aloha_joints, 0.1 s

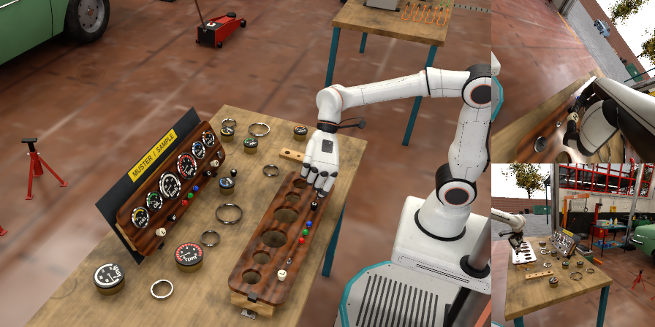R joints -7 0 113 16 85 -145, 463 191 102, 16 6 -99, -33 94 0, 8, tips 25 45 154, 25 85 157, 9 64 89, -14 61 80, -31 59 72. Torso joints 391. Base. Camera 256 1339 1114, 29 -73 -62, -92 -39 3
[-0.131, -0.007, 1.974, 0.278, 1.492, -2.526, 0.06, 0.025, 0.045, 0.154, 0.025, 0.085, 0.157, 0.009, 0.064, 0.089, -0.014, 0.061, 0.080, -0.031, 0.059, 0.072, 0.391, 0.000, 0.000, 0.000]

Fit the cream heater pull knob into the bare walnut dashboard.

[-0.113, -0.005, 2.005, 0.263, 1.489, -2.543, 0.00, 0.025, 0.052, 0.152, 0.026, 0.078, 0.154, 0.009, 0.064, 0.088, -0.014, 0.062, 0.079, -0.031, 0.059, 0.072, 0.391, 0.000, 0.000, 0.000]
